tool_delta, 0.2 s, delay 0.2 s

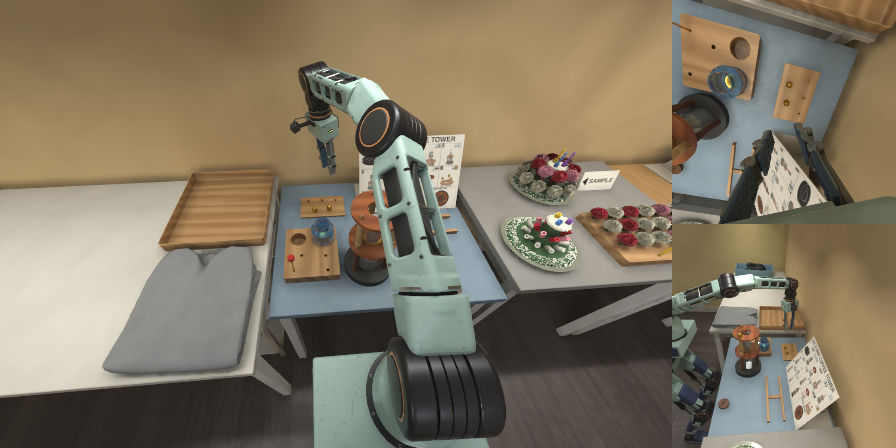R -27 514 705, 10 99 4, -55 2 84, 38. Base. Camera 763, 0 76 64, 100 0 0

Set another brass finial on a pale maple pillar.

R508512595497495488500 B500500500
